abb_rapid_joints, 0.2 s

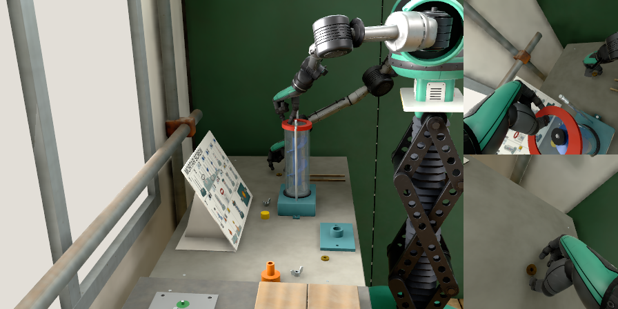R joints 23 24 -42 57 4 -38 55, 524 -260 31, 0 0 -100, 97 -25 0, 26, tips 15 18 124, 15 75 125, 6 43 74, -10 40 66, -21 39 59. L joints 94 35 -116 114 41 -52 77, 443 18 314, 4 0 -100, -91 42 -4, 4, tips 16 -34 124, 16 -60 125, 6 -45 63, -10 -43 56, -22 -42 50. Torso joints 442. Base. Camera 165 1783 795, 25 -91 -32, -97 -25 -5
T_ROB_R: MoveAbsJ [23.4,24.1,-41.8,57.0,3.8,-37.5,54.6], vmax, fine, tool0;
T_ROB_R: g_MoveTo 26.0;
T_ROB_R: Set_thumb [15.0,18.3,124.5];
T_ROB_R: Set_index [14.9,75.2,124.9];
T_ROB_R: Set_middle [6.3,43.4,74.0];
T_ROB_R: Set_ring [-9.6,40.1,65.8];
T_ROB_R: Set_little [-21.1,39.4,59.5];
T_ROB_L: MoveAbsJ [94.3,35.2,-115.7,114.5,41.2,-51.5,77.2], vmax, fine, tool0;
T_ROB_L: g_MoveTo 3.7;
T_ROB_L: Set_thumb [15.7,-33.7,124.3];
T_ROB_L: Set_index [16.2,-59.8,125.3];
T_ROB_L: Set_middle [6.5,-45.0,62.8];
T_ROB_L: Set_ring [-10.0,-43.0,55.7];
T_ROB_L: Set_little [-22.0,-42.1,50.5];
Set_torso [442.3];
Set_base [0.0,0.0,0.0];

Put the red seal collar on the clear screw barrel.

T_ROB_R: MoveAbsJ [23.3,24.2,-41.7,57.1,3.8,-37.5,54.6], vmax, fine, tool0;
T_ROB_R: Set_thumb [15.3,18.5,124.4];
T_ROB_R: Set_index [14.9,75.4,124.8];
T_ROB_R: Set_middle [6.3,43.7,73.8];
T_ROB_R: Set_ring [-9.6,40.2,65.4];
T_ROB_R: Set_little [-21.6,39.5,59.6];
T_ROB_L: MoveAbsJ [94.3,35.1,-115.7,114.2,42.0,-51.4,76.7], vmax, fine, tool0;
T_ROB_L: g_MoveTo 0.0;
T_ROB_L: Set_thumb [17.1,-45.0,121.1];
T_ROB_L: Set_index [17.7,-49.3,121.9];
T_ROB_L: Set_middle [6.5,-45.0,62.7];
T_ROB_L: Set_ring [-10.1,-43.3,55.6];
T_ROB_L: Set_little [-21.3,-41.3,51.1];
Set_base [0.1,0.0,0.0];
